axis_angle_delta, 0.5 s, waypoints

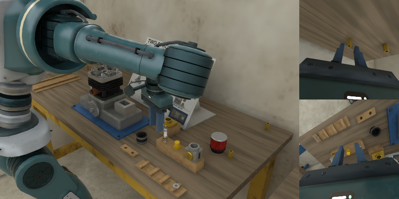R 285 -294 141, 0 0 -100, 22 98 0, 31. L 614 471 58, 42 21 -88, -46 89 -1, 29. Base. Camera -236 -821 619, 61 65 -46, 73 -68 0

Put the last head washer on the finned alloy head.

right position: -4.3 -13.1 -8.2; rotation: -0.03 0.01 1.00 13.0
